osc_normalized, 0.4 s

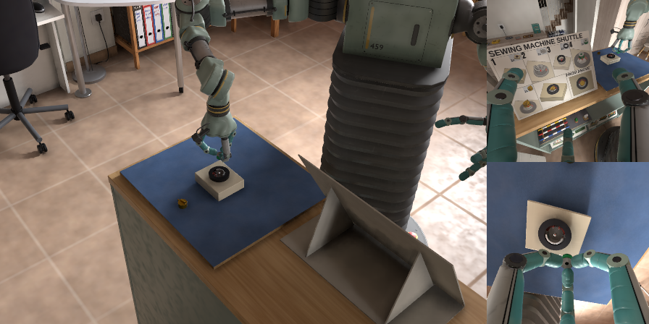R 421 -396 88, 0 0 -100, -75 -66 0, 15, tips 0 -17 132, 13 7 132, -13 7 132. L 431 205 260, 55 -75 -37, -63 -66 41, 142, tips 0 82 147, 71 -41 147, -71 -41 147. Base. Camera 1571 47 1114, -72 -24 -65, -31 95 0

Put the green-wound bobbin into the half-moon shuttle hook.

[0.160, 0.043, -0.047, 0.008, -0.004, -0.260, 1.00, 0.000, 0.000, 0.000, 0.000, 0.000, 0.000, -0.007, -0.003, 0.008, 0.000, 0.000, 0.000, 0.000, 0.000, 0.000, -1.00, 0.000, 0.000, 0.000, 0.000, 0.000, 0.000, 0.000, 0.000, 0.000, 0.000, 0.000, 0.000]
